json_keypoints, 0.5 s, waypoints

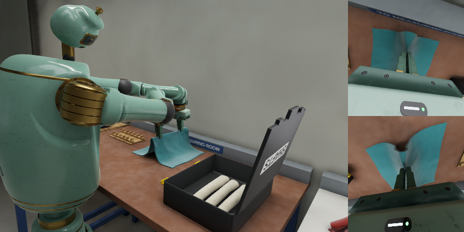R 499 144 121, 16 6 -98, -31 95 0, 5. L 661 195 120, 17 6 -98, 32 -95 -1, 4. Base. Camera -54 -867 509, 52 82 -24, 85 -52 4
{"right": {"points": [479.0, 137.1, 238.7, 502.6, 131.9, 120.5, 494.8, 155.8, 120.6]}, "left": {"points": [640.9, 187.2, 238.3, 664.6, 183.6, 120.1, 657.0, 206.3, 120.4]}, "base": [0.0, 0.0, 0.000]}

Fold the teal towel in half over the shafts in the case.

{"right": {"points": [478.2, 137.5, 295.9, 502.1, 130.5, 177.8, 493.7, 156.0, 177.6]}, "left": {"points": [640.4, 187.5, 295.6, 663.6, 184.6, 177.4, 656.6, 205.7, 177.6]}}
